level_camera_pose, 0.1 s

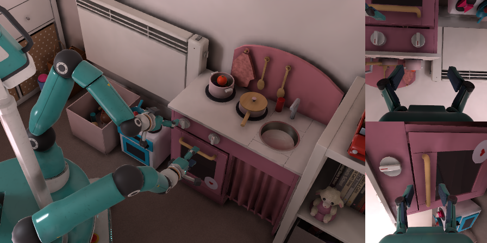R 90 1257 993, 55 26 79, -15 97 -21, 59. L -27 1088 1054, 49 50 71, -82 0 57, 96. Camera 1625, 2 73 69, 100 -3 0
R522814498555526579485597479059 L493772513549550571418500557096

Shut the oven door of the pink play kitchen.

R518812491555526580485597479082
